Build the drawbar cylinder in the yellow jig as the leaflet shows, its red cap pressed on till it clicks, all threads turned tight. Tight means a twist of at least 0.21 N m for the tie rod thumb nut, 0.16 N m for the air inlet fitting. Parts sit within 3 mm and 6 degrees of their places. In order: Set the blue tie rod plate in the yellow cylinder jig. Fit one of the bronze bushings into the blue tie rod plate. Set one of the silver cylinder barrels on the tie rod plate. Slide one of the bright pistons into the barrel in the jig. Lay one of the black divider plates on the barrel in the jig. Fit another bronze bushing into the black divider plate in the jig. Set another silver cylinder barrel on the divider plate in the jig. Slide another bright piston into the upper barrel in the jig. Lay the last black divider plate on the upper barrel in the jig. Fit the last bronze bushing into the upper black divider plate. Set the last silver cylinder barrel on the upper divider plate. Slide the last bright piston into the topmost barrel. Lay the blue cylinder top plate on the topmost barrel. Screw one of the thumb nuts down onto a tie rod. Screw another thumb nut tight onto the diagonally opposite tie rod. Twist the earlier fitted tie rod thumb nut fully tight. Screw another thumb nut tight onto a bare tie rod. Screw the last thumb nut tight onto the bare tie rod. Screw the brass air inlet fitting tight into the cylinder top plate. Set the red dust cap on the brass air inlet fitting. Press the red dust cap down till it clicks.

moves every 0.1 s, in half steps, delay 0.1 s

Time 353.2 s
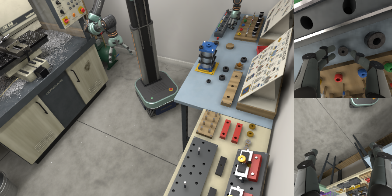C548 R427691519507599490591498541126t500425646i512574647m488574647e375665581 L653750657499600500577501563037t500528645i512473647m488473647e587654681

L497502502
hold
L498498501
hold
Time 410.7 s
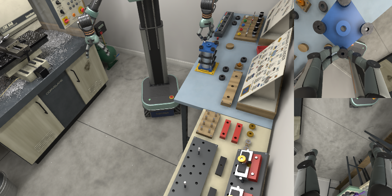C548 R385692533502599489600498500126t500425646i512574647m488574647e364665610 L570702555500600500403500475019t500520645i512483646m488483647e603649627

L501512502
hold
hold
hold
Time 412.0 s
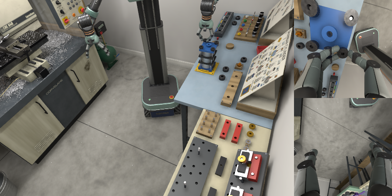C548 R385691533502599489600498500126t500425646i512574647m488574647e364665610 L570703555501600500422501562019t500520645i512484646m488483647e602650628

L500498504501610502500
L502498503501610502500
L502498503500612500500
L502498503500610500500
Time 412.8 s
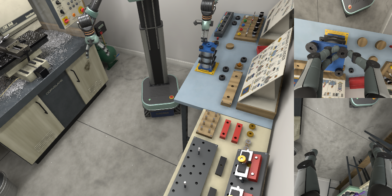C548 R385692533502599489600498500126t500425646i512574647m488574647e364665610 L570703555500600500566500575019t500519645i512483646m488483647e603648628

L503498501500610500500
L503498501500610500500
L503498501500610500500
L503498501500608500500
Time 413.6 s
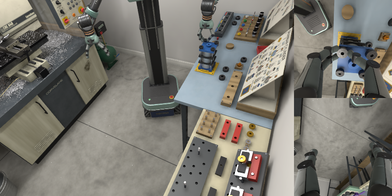C548 R385691533502599488600498500126t500425646i512574647m488574647e364665610 L570704555500600500579500439019t500519645i512483646m488483647e602650628

L500498500500610500500
L500498500499610498500
L500498500497612499500
L499498503498604501500t500491496m500510496
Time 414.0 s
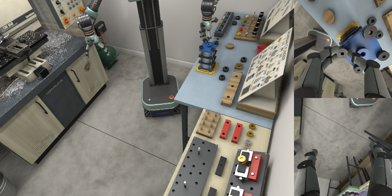C548 R385692533502599489600498500126t500425646i512574647m488574647e364665610 L570704555500600500500500400019t500519645i512483646m488483647e601651628

L501498502500564500500
L500498500500524500500
hold
hold
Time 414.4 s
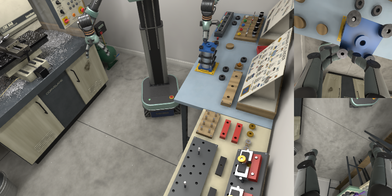C548 R385691533502599489600498500126t500425646i512574647m488574647e364665610 L570704555500600500472500404019t500519645i512483646m488483647e601651628

Lt500493498i500506498m500507498
Lt500498499i500502499m500502499
Lt500501500i500499500m500499500
Lt500502500i500498500m500498500
Lt500503500i500497500m500498500
Lt500502500i500498500
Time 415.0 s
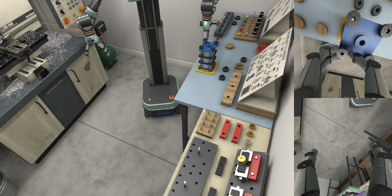C548 R385691533502599489600498500126t500425646i512574647m488574647e364665610 L570704554500600500472500404024t500522645i512480647m488480647e601651628

Lt500500499
Lt500499500
L500498504500494500500
L500498504500454500500
L501498502500412500500
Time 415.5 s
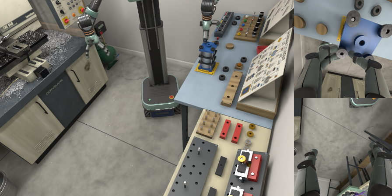C548 R385691533502599489600498500126t500425646i512574647m488574647e364665610 L570703554500600500477500403025t500522645i512479647m488479647e601650628

L501498502500392500500t500501500i500499500m500498500
L502500503500388500500
L502500503500384500500i500499500m500499500
L502498503500384500500i500499500
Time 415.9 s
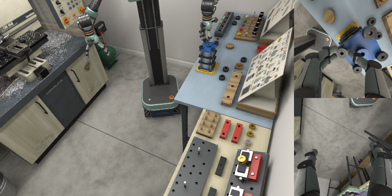C548 R385692533502599489600498500126t500425646i512574647m488574647e364665610 L571704554500600500562500421027t500522645i512479647m488478647e602650628

L502496503500386500500
L500498504500386500500t500501501
L500498504500388500500
L499498505500386500500
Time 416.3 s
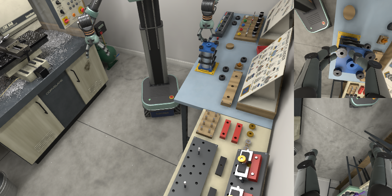C548 R385691533502599489600498500126t500425646i512574647m488574647e364665610 L571704555500600500600500492028t500523646i512478647m488478647e602649628

L500498504500384500500
L499498503500386500500
L499498503500388500500
L498498504500384500500
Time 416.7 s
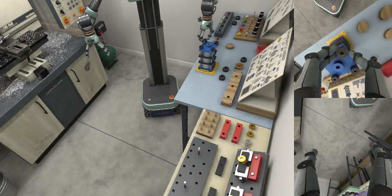C548 R385691533502599489600498500126t500425646i512574647m488574647e364665610 L571704555500600500579500561028t500524646i512478647m488478647e602649628

L498498504500386500500
L498498504500388500500
L499498503500386500500
L499498503500386500500
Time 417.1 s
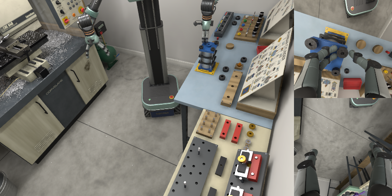C548 R385691533502599489600498500126t500425646i512574647m488574647e364665610 L570704555500600500498500600028t500524646i512478647m488478647e602649628

L498498501500384500500
L498498501499384498500
L498498501499388498500
L498498501498388501500
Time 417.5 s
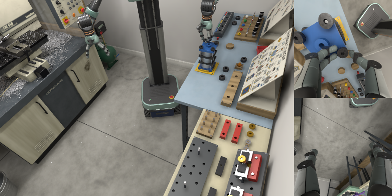C548 R385691533502599489600498500126t500425646i512574647m488574647e364665610 L570703555500600500424500565028t500524646i512478647m488478647e601650628

L498500501498386501500
L501500502500384500500
L501498502500386500500
L500498500500388500500
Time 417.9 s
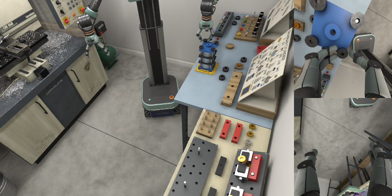C548 R385691533502599489600498500126t500425646i512574647m488574647e364665610 L570704555500600500401500487028t500524646i512478647m488478647e601650628

L500498500500386500500
L501498502500392500500
L499498503500432500500
L499498503
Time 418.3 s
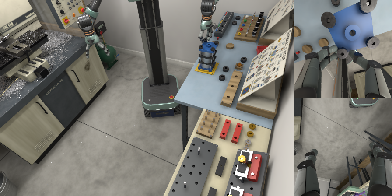C548 R385692533502599489600498500126t500425646i512574647m488574647e364665610 L570704554500600500431500428028t500524646i512478647m488478647e601651628

L499498503500496500500
hold
hold
Lt500495500i500505500m500505500
Lt500495499i500504499m500504499
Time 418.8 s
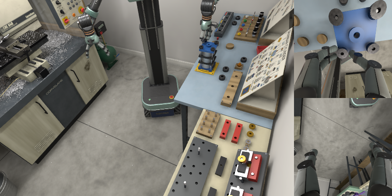C548 R385691533502599489600498500126t500425646i512574647m488574647e364665610 L570704555500600500434500425026t500522646i512479647m488479647e601651628

Lt500484494i500512496m500512496
Lt500496499i500502499m500503499
Lt500490496i500507498m500508497
Lt500483493i500512496m500514495
L501498502500508500500t500478490i500516494m500518493
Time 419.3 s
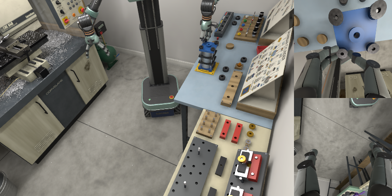C548 R385692533502599489600498500126t500425646i512574647m488574647e364665610 L570704555500600500434500425019t500518645i512483646m488482646e601651628

L500498504500546500500m500517494
L500498504500588500500t500480491m500516494
L500498504500608500500t500481492i500514495m500515495
L500498504498614501500t500482492i500513495m500514495
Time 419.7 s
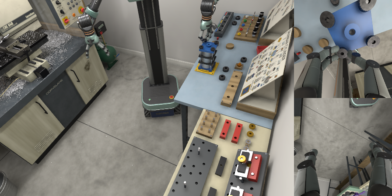C548 R385692533502599489600498500126t500425646i512574647m488574647e364665610 L570704555500600500405500469018t500518645i512483646m488483646e601651628

L500498504498614501500t500487495i500509497m500509497
L500498504500612500500t500488496i500508498
L500498504500616500500
L502498503500614500500t500488496
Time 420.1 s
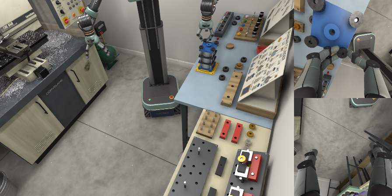C548 R385692533502599489600498500126t500425646i512574647m488574647e364665610 L570704555500600500413500549019t500518645i512482646m488482646e602650628

L502498503500616500500t500489496m500508498
L502498503500614500500i500507498
L502498503500612500500t500490496m500507498
L502498503500616500500
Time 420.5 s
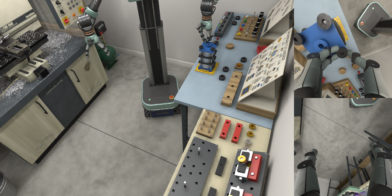C548 R385692533502599489600498500126t500425646i512574647m488574647e364665610 L570704555500600500469500595019t500518645i512482646m488482647e602649628

L502498503500614500500t500491497i500506498
L502498503500616500500m500507498
L501498502500612500500
L501498502500616500500t500492497
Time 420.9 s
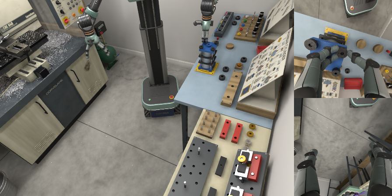C548 R385692533502599489600498500126t500425646i512574647m488574647e364665610 L571704555500600500549500587019t500518645i512482646m488482647e602649628

L501498502500614500500
L501498502500614500500
L501498502500612500500
L501498502500612500500
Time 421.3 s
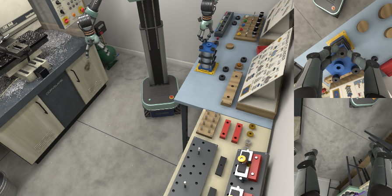C548 R385692533502599489600498500126t500425646i512574647m488574647e364665610 L571704555500600500598500522019t500519645i512482646m488482647e603649628

L501498502500616500500
L498498501500614500500
L498498501500614500500
L499498503500616500500
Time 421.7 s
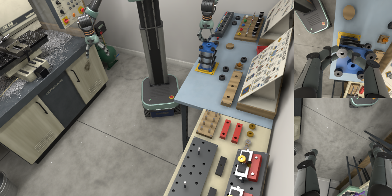C548 R385691533502599489600498500126t500425646i512574647m488574647e364665610 L571704555500600500576500435019t500519645i512482646m488482647e602650628

L499498503500616500500m500506498
L499498503499616498500
L499498503499614498500
L499498503500606500500
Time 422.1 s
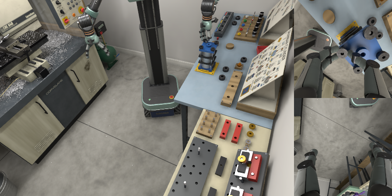C548 R385692533502599489600498500126t500425646i512574647m488574647e364665610 L570704555500600500501500400019t500519645i512482646m488482647e601651628

L499498503500566500500t500491497
L499498503500528500500
hold
hold
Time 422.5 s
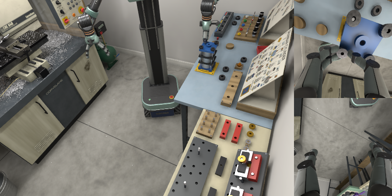C548 R385691533502599489600498500126t500425646i512574647m488574647e364665610 L570704555500600500471500404019t500519645i512482646m488482647e601651628

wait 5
Lt500496499i500503499m500503499
Lt500499500i500501500m500501500
Lt500501500i500498500m500499500
L499498503t500503500i500497500m500497500
Li500497500m500497500
hold
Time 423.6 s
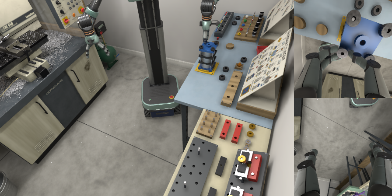C548 R385691533502599489600498500126t500425646i512574647m488574647e364665610 L570704555500600500472500404026t500522646i512479646m488479647e601651628

L499498503m500498500
Lt500501500i500499500
L499498503500474500500
L502498503500430500500
L502498503498400501500
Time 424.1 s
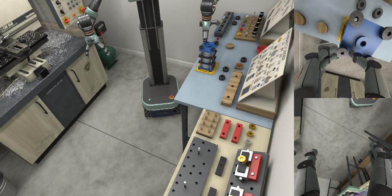C548 R385692533502599489600498500126t500425646i512574647m488574647e364665610 L570704555500600500505500400028t500523646i512478646m488478647e601651628

L502500503498390501500
L501498502500388500500
L501498502500384500500
L502498503500384500500
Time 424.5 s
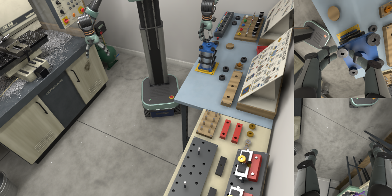C548 R385691533502599489600498500126t500425646i512574647m488574647e364665610 L570704555500600500569500428028t500523646i512478646m488477647e602650628

L500498504500384500500
L500498504500388500500
L500498504500386500500
L500498504500386500500
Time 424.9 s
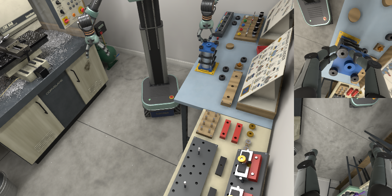C548 R385691533502599489600498500126t500425646i512574647m488574647e364665610 L571704555500600500599500514028t500523646i512478646m488477647e602649628

L499498503500386500500
L499498503500388500500
L499498503500386500500
L499498505500386500500
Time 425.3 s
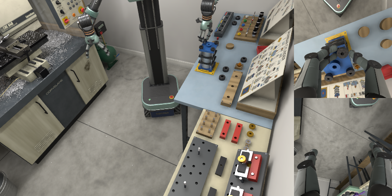C548 R385691533502599489600498500126t500425646i512574647m488574647e364665610 L570704555500600500564500577028t500523646i512478646m488477647e602649628

L498498504498388501500
L498498504498386501500
L498498504500388500500
L498498501500386500500
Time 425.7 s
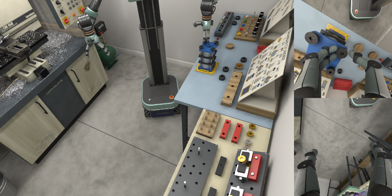C548 R385691533502599489600498500126t500425646i512574647m488574647e364665610 L570704556500600500477500597028t500523646i512478646m488477647e602649628

L498498501500386500500
L498498501500384500500
L498498501500386500500
L500498500500388500500
